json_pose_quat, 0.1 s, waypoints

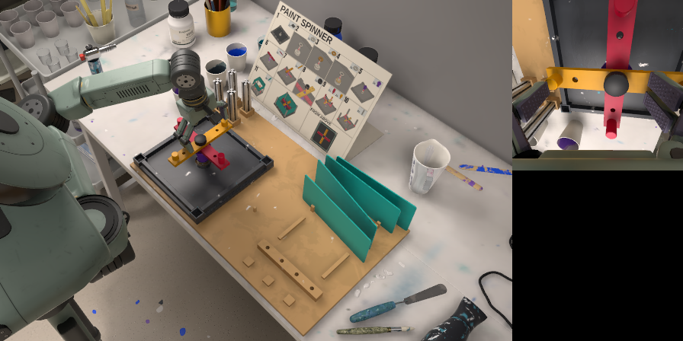R 620 182 136, 15 1 -99, -99 -8 -15, 120. Camera 146 -634 1195, 37 48 -80, 78 -62 -1
{"arm": {"position": [0.620, 0.182, 0.136], "rotation": [0.055, -0.732, 0.678, -0.049], "gripper": 0.120}}

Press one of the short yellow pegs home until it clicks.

{"arm": {"rotation": [0.053, -0.732, 0.678, -0.052]}}
